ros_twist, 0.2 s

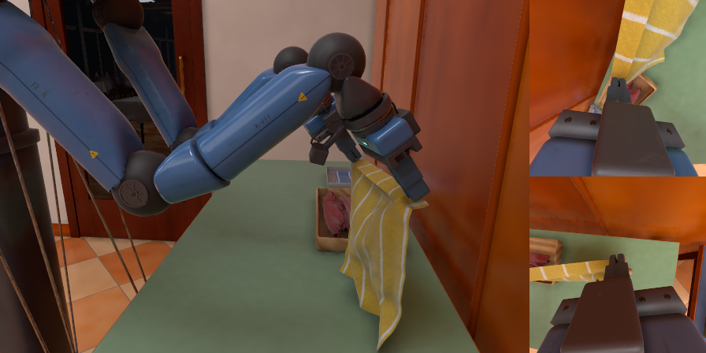R 705 -147 283, 56 16 -81, 28 -96 0, 2. L 633 99 275, 57 16 -81, -77 -23 -59, 2. Base. Camera 559 -714 468, -13 95 -29, 99 14 -1

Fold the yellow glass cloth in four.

right_twist: {linear: {x: -0.003, y: -0.002, z: 0.086}, angular: {x: 0.00, y: 0.00, z: 0.00}}
right_gripper: {position: 0.000}
left_twist: {linear: {x: -0.003, y: -0.004, z: 0.087}, angular: {x: 0.00, y: 0.00, z: 0.00}}
left_gripper: {position: 0.000}
cmd_vel: {linear: {x: 0.000, y: 0.000}, angular: {z: 0.00}}
